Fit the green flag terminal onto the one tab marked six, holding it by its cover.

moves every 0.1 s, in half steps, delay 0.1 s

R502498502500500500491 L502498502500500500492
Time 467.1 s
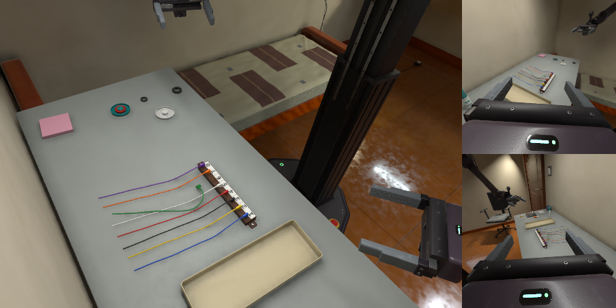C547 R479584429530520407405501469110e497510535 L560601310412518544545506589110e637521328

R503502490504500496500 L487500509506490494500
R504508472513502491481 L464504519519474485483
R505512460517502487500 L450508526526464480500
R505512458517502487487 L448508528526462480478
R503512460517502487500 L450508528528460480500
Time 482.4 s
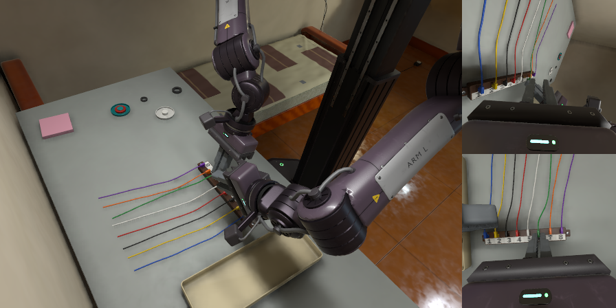C547 R501644362473594479440500580004e504550449 L501629346446552566455416529016e590556339

hold
R500498504
hold
hold
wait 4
R500500502 L500498502
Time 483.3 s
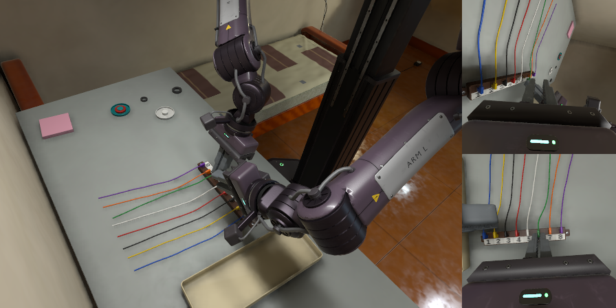C547 R501644362473594480440500580004e505550448 L501629346446552566455416529016e590556339

hold
hold
hold
R498502502496502500500
R496504500494502498500
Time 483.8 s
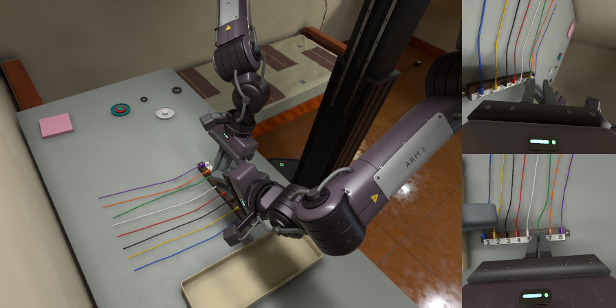C547 R501644362473594480440500580004e505550448 L501629346446552566455416529016e590555339

R498506502496502498500
R498506504
R500506502
R498504502
R500508502
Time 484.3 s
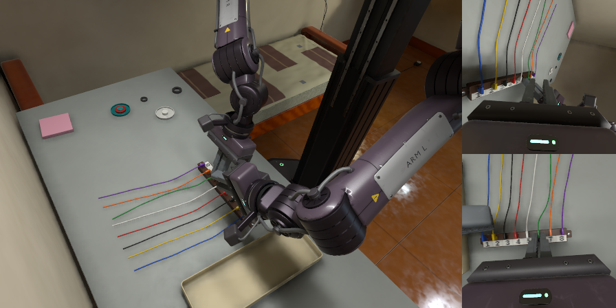C547 R501646362473594478441502581004e505550448 L501629346446552566455416529016e590555339

R500510502 L500498504
hold
hold
hold
R500514502
R500522502
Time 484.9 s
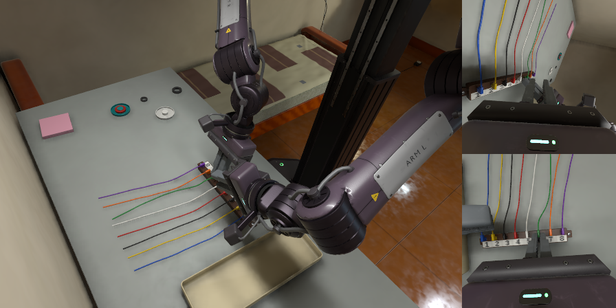C547 R501647362473594478442502581004e505550448 L501629346446552566455416529016e589555339

R500528502
R500532504
R500532504
R500530504
hold
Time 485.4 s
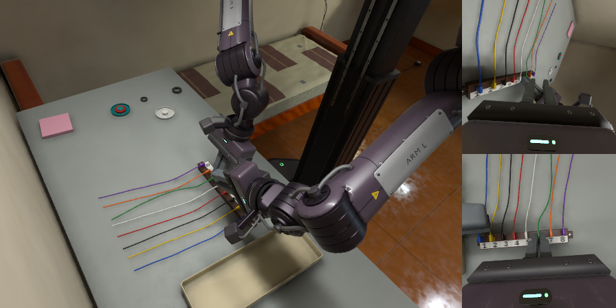C547 R500648362472593477442502581005e507550447 L501629347446552566455416530016e589555339

hold
hold
R502520504
R502508504
R502500504
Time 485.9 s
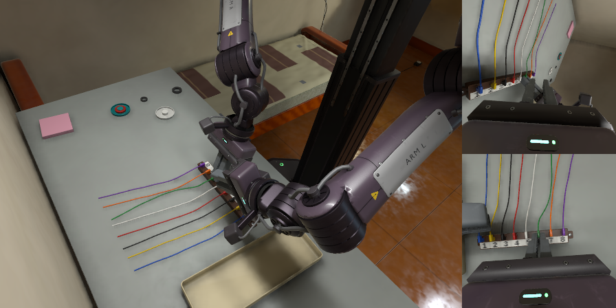C547 R500648361472593477442502581004e506551447 L501629346446552566455416529016e589555339

R502494504
hold
R502494502
hold
hold
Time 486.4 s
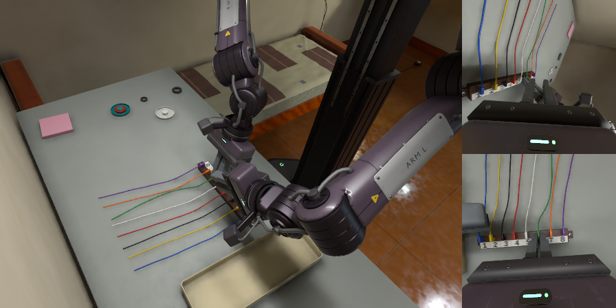C547 R500648362473594478442502581004e506551448 L501629346446552566455416529016e590556339

hold
hold
R502492502
R502490502
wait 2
R502490502500500502510
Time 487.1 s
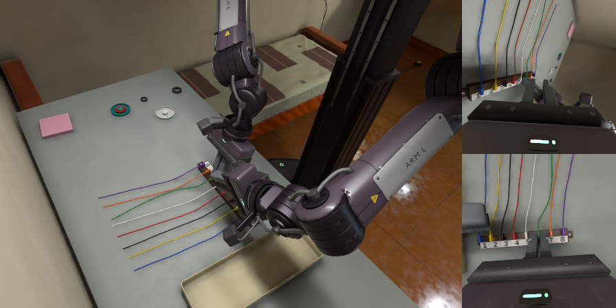C547 R500648362474594478441502581004e506551448 L501629346446552566455416529016e590556339

hold
R502490504498500500500
hold
hold
hold
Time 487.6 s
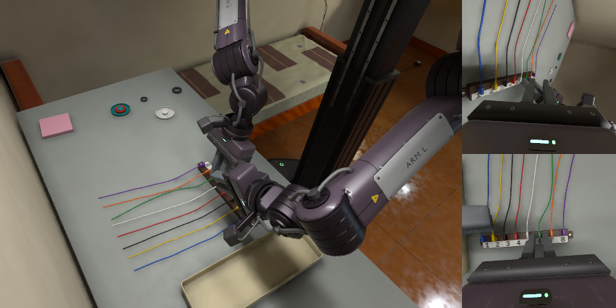C547 R501647361474594478441503581014e505550448 L501629346446552566455416529016e590556339

R502500504
R504486506
R507470509500500500511
R513450515
R519434517500500500515
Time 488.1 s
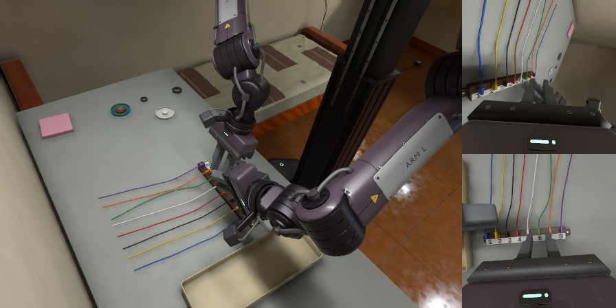C547 R502643362474594478441502581025e504550450 L501629346446552566455415529016e590555339

R517428517
R515434515
R509460511
R502486504
R500498502
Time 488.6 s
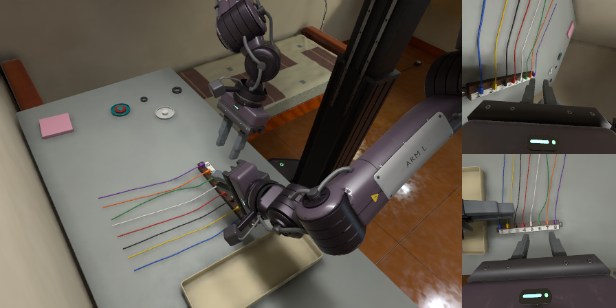C547 R505628366473594478441503581040e500550455 L501629346446552566455416529016e590555339

hold
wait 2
R502500504
R502502504
R502502504
hold
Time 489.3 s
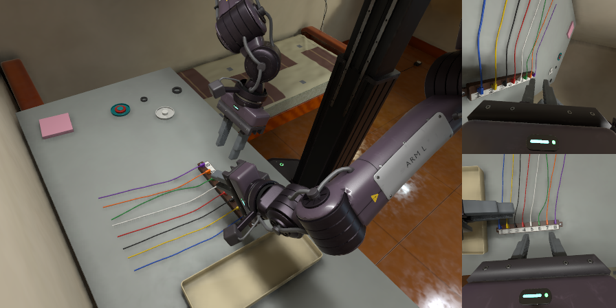C547 R505628365474594478441502581040e500550455 L501629346446552566455416529016e590556339

hold
hold
hold
hold
hold
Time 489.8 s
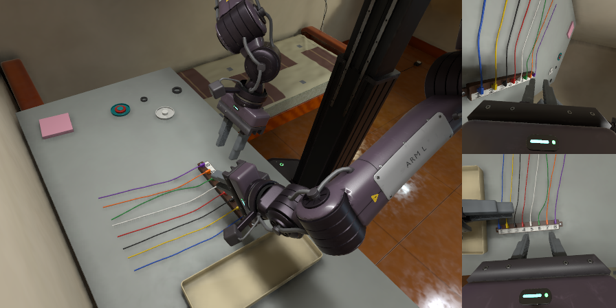C547 R505628366474594478441502581040e500550455 L501629346446552566455416529016e590556339

hold
hold
hold
hold
hold
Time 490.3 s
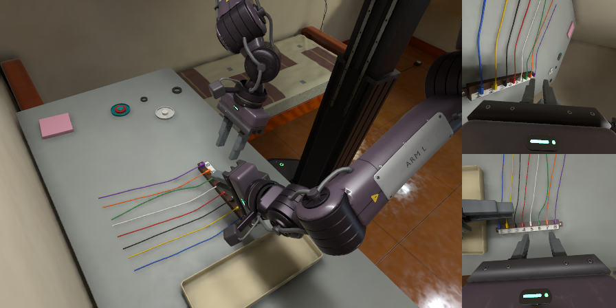C547 R505628366474594478441502581040e500550455 L501629346446552566455416529016e590556339

done
